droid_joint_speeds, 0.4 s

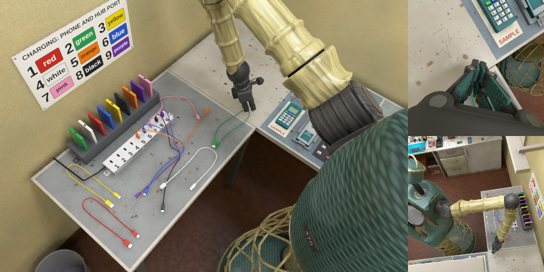R joints 128 52 -51 126 -19 0 -41, 74 -638 70, -36 6 -93, 15 99 1, 2. Torso joints 806. Camera 506 108 1117, -17 -51 -84, -98 20 7

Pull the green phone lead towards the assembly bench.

[-0.11, 0.28, 0.00, -0.25, -0.08, 0.00, -0.06, 1.00, 0.000]
